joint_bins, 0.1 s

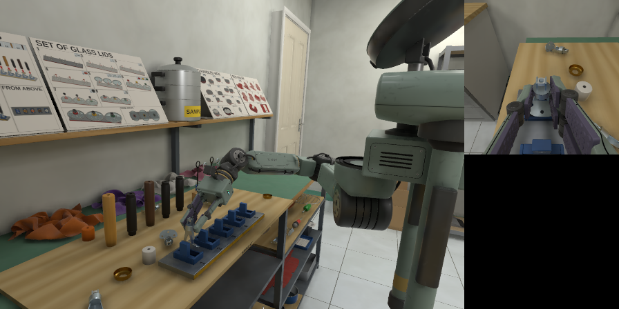R joints 71 89 -81 129 -47 49 -44, 593 168 113, -1 86 -50, 100 1 -1, 22. Torso joints 619. Base. Camera 190 706 427, 47 -86 -19, -87 -49 3

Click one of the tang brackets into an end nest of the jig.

128 126 125 128 125 126 127 0 128 128 128 128
